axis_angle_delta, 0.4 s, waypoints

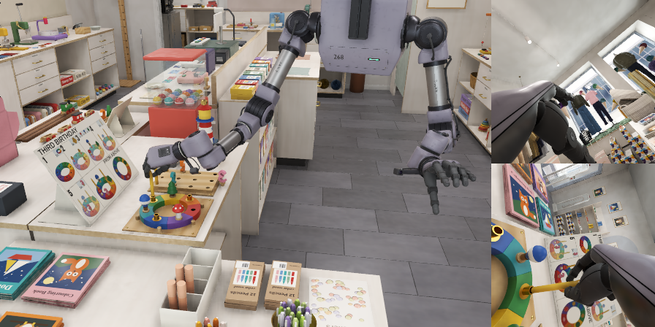R 541 -580 129, -25 -60 -76, 74 -62 25, 0, tips 15 37 125, 21 59 126, 5 44 70, -11 41 62, -27 39 56. L 602 333 269, 84 29 -45, -42 -16 -89, 96, tips 15 12 123, 26 -105 124, 5 -106 125, -16 -106 122, -40 -102 103. Base. Camera 1654 290 779, -83 -38 -41, -42 91 -1

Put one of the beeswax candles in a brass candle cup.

right position: 0.0 0.0 -1.2; thumb: 0.1 0.5 -0.1; index: 0.0 -0.5 -0.1; ring: 0.0 0.0 0.0; little: 0.0 0.0 0.0
left position: 0.0 0.0 0.0
base: 0.0 0.0 0.0
